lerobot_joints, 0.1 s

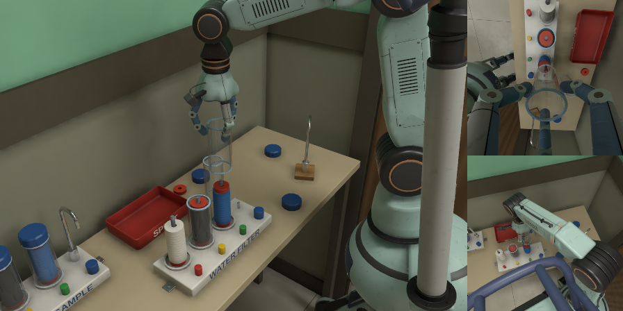R joints -8 -3 102 -2 71 55, 382 49 1127, 0 -1 -100, 69 -73 1, 51, tips 0 -31 146, 29 18 146, -31 17 146. Torso joints 243. Base. Camera 66 868 1619, 27 -80 -54, -95 -31 -2
{"j1.pos": -8.0, "j2.pos": -2.9, "j3.pos": 102.5, "j4.pos": -2.0, "j5.pos": 71.4, "j6.pos": 55.1, "grip.pos": 36, "thumb_x.pos": 0.0, "thumb_y.pos": -30.9, "thumb_z.pos": 146.3, "index_x.pos": 29.5, "index_y.pos": 17.6, "index_z.pos": 146.2, "middle_x.pos": -30.7, "middle_y.pos": 17.4, "middle_z.pos": 146.1, "t1.pos": 243.4, "forward.pos": 0.0, "left.pos": 0.0, "turn_left.pos": 0.0}

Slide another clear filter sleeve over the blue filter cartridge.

{"j1.pos": -8.7, "j2.pos": -2.2, "j3.pos": 104.5, "j4.pos": -1.6, "j5.pos": 68.7, "j6.pos": 55.7, "grip.pos": 26, "thumb_x.pos": 0.0, "thumb_y.pos": -14.5, "thumb_z.pos": 140.3, "index_x.pos": 9.7, "index_y.pos": 5.6, "index_z.pos": 137.9, "middle_x.pos": -11.6, "middle_y.pos": 5.9, "middle_z.pos": 138.8, "t1.pos": 243.4, "forward.pos": 0.0, "left.pos": 0.0, "turn_left.pos": 0.0}
